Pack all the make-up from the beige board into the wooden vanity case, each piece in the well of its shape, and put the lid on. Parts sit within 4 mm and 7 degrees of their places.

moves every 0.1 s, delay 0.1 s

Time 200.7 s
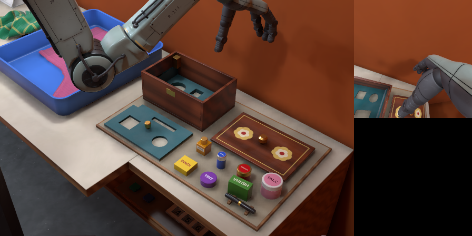C540 R541659520500600500586500551115t519487648i527625649m505626650r484626645e450649476

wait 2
R500501500e497496499
Re494491498
Re492488497
Re492486497
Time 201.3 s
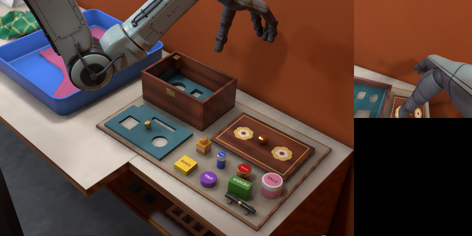C540 R541659520500600500586500551115t519487648i527625649m505626650r484626645e449647476

Re491485497
Re492485497
R500500500e493487497
Re495489498
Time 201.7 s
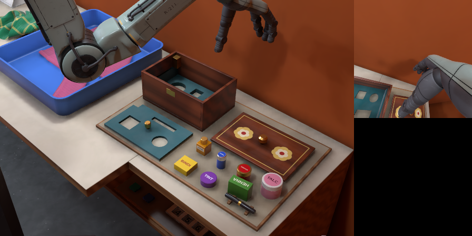C540 R541659520500600500586500551115t519487648i527625649m505626650r484626645e445641474

R500499500
hold
hold
Rm500499500
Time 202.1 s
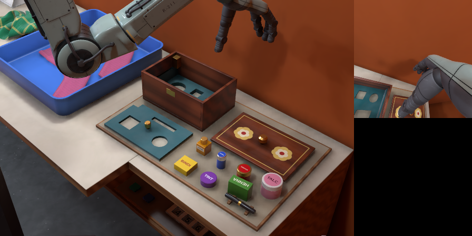C540 R541659520500600500586500551115t519487648i527625649m505626650r484626645e444638474

Ri497500500m500482499r500490501
Ri495500500m500452485r500456495
Ri494500499m502437458r502427464
Ri495500499m503451445r503440441
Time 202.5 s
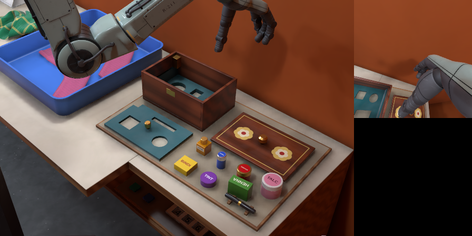C540 R541659520500600500586500551100t519487648i523624649m505588641r484593644e444638474

Rm503478459r503472448
Rr501496472
Rm500499495r500500490
Rr500500495
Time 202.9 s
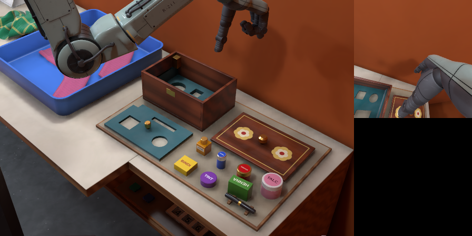C540 R541659520500600500586500551080t520487647i520620650m508553591r487548583e444638474

R501499494500502500500t500503501i500498500
R503498485501505500500t500507501i500495500
R505502473502508500500t500509501i500493499
R507510461503512500500t500510500i500496498
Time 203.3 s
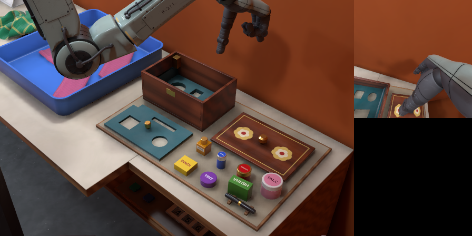C540 R542658516500600501589499546071t520492649i520612652m508552590r487548580e444638473

R509517454503515500500t500510500i500497498
R509519453503515501500t500510500i500496499
R509519453503515501500t500511500i500493500
R509520453502515500500t500511500i500491500
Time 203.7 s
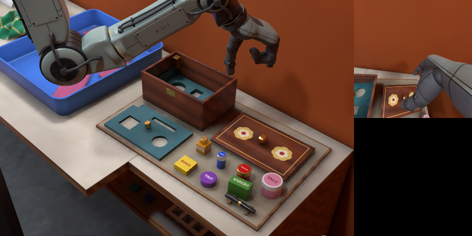C540 R545665496500600507597499526056t520505649i520607650m508552590r487548580e438639469

R510519453502515500500t500509500
R509519453502516500500t500503500i500495500
R509519453503516500500t500503500i500496500
R509520453503515500500t500505500i500493500m500500498r500500499
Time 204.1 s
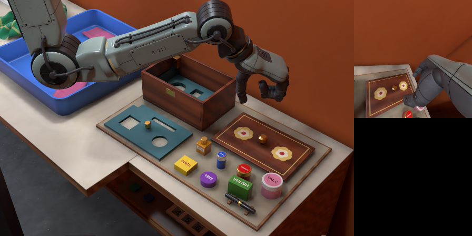C540 R550675472501599512600499499042t520515649i520598650m508552590r487548580e436639466

R509520453502515500500t499500500i500499500m500500499r500501500
R509520453502515500500t500502500i500497500
R508523458502514500500t500499500i500502500m500500501
R507528466501512500500
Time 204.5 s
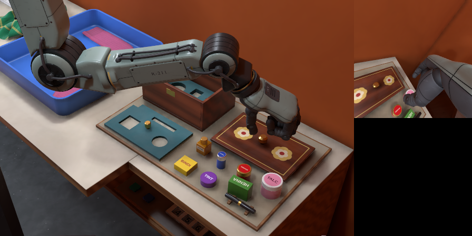C540 R554683454504599516598500479037t519517649i520594650m508552589r487549580e437639464

R505530477500508500500r500499500
R502526489
R501518497499501499500
R500508501
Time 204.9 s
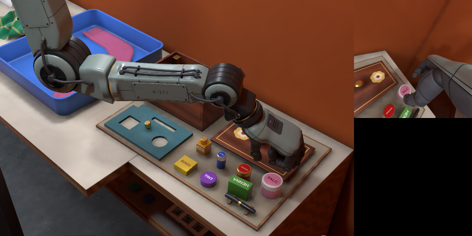C540 R555695446505598517595501470039t520516649i520596650m508553590r487548580e439639462

hold
hold
hold
hold
R501508500
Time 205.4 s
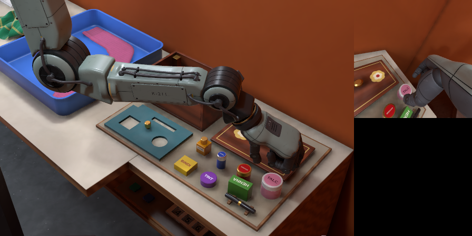C540 R555696446506598516595500470039t520516649i520596650m508553590r487548580e439639462

R501517500
R500518500
R500515500
R500508500
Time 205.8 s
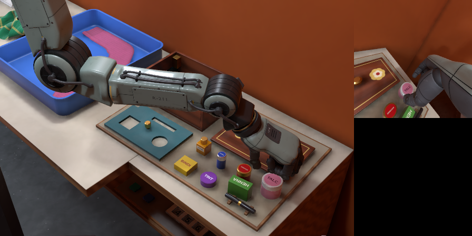C540 R556702446505598517595500470039t520516649i520596650m508553590r487548580e439639462

hold
R500500500
hold
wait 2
R500507500
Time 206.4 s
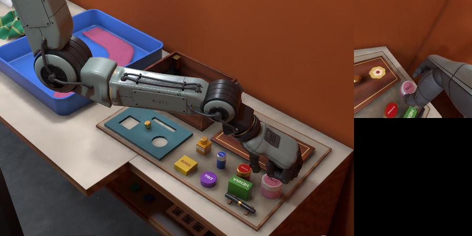C540 R556704446506598516595500470039t520516649i520596650m508553590r487548580e439639462

R500514500
R500516500
R501513500t500502500i500498500
R500508500t500505500i500495500
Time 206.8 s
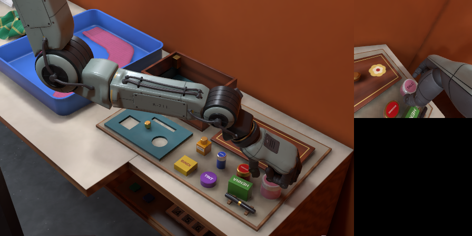C540 R556709446505598516595500470039t520516649i520596650m508553590r487548580e440639462

R500504500
Rt500504500i500495500
Rt500504500i500495500
R500500500t500504500i500495500
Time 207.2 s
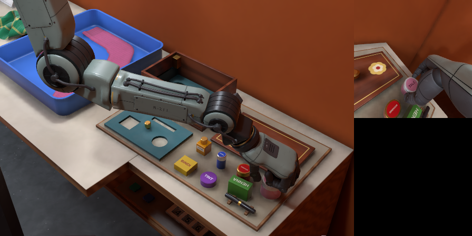C540 R556711446505598516595500470032t520521649i520591650m508553590r487548580e441639462

Rt500504500i500495500
Rt500502499i500498499m500500499
R500499500t500506499i500494499m500500497r500501497
R500491500t501510498i501490498m500500496r500500496
R500481500m500500496
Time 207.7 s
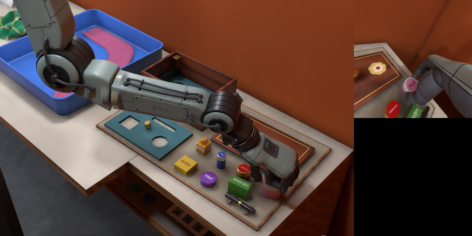C540 R556710446506598516595500470028t519523649i520588650m508553587r487549577e440639462

R500479500t501510499i501490499m500500496r500500497
R500483500m500500496r500500497
R500490500m500500496r500500497
Rm500500496r500501497
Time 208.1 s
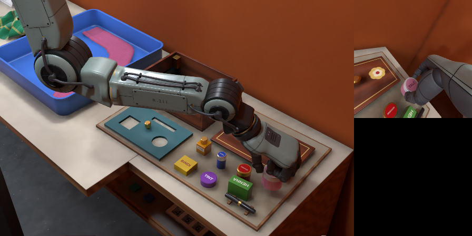C540 R556703446506599516595499470027t519524649i519587650m508553582r487548574e439639462

Rm500500496r500501497
hold
Rm500501497r500501497
hold
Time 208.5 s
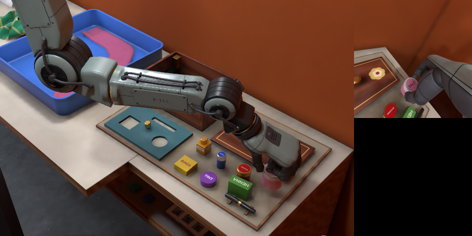C540 R556703446506598516595500470028t519524649i519587650m508553577r487550570e439639462

R499498501
R498486503t500510498r500502498
R496475508
R489473521500498500500
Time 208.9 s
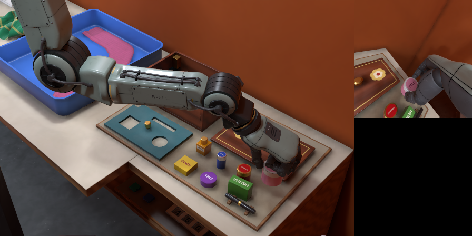C540 R555697448506598516595499470028t519524649i519588650m508554576r487552567e438639463

R481477534500495501500
R476483542501495501500
R475488546501495500500
R475491546500494500500
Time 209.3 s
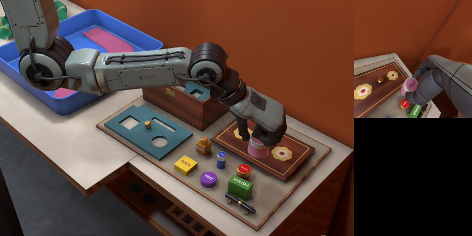C540 R547689462504599517597500475028t519524648i519588650m508554576r487552567e430640465

R475491546500494500500
R475491546501494500500
R475492546501494500500
R475492546501494500500
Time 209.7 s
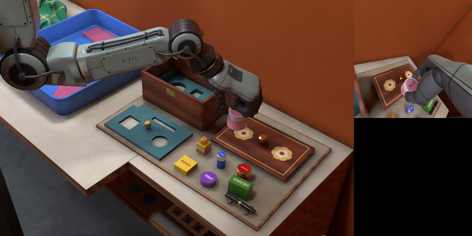C540 R535685483504599516599499484028t519524648i519588650m508554576r487552567e419640466

R475491547501494501500
R475491547501494501500
R475492546501494500500
R475492546501494500500
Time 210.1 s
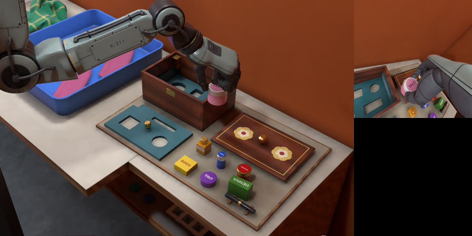C540 R524681503502599516600499492028t519524648i519588650m508554576r487552567e413640463

R475491547501494501500
R475491547501494501500
R475493546501494500500
R476497545501495500500
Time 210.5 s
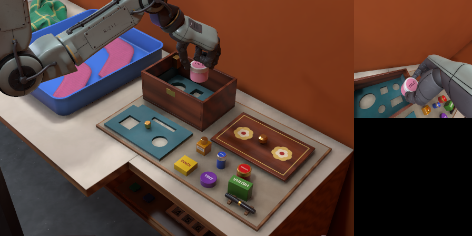C540 R513677524501599517600499501028t519524648i519588650m508554576r487552567e414639459

R477502543501495501500
R479512539501495501500
R482521533501495500500
R487529525
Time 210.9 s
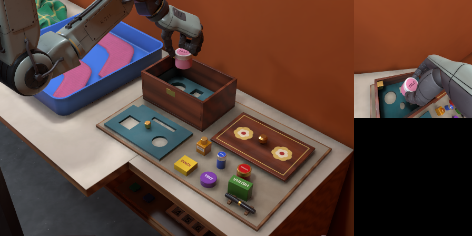C540 R503681542500599517600499508028t519524648i519588650m508554576r487552567e418640460

R492534517500498501500
R495535510
R497534505501499500500
R499530502
